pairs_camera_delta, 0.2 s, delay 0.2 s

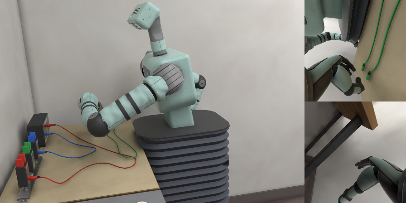R -6 260 1880, -31 84 44, -81 -47 33, 81, tips 13 -10 103, 18 89 104, 3 90 105. L -237 105 1596, -24 61 76, -90 17 -41, 11, tips 15 -22 90, 14 -56 91, 6 -36 62. Base. Camera 1358, -5 -96 -26

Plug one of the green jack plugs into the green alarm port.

R: position x=+0 y=+0 z=+0 rotation rx=+0.1 ry=+0.0 rz=+0.0 thumb thumb_x=+0 thumb_y=+0 thumb_z=+0 index index_x=+0 index_y=+0 index_z=+0 middle middle_x=+0 middle_y=+0 middle_z=+0 | L: position x=+11 y=+1 z=-1 rotation rx=+0.2 ry=+3.6 rz=+1.2 grip=+1 thumb thumb_x=+1 thumb_y=+1 thumb_z=+0 index index_x=+0 index_y=+0 index_z=+0 middle middle_x=+0 middle_y=+0 middle_z=+0
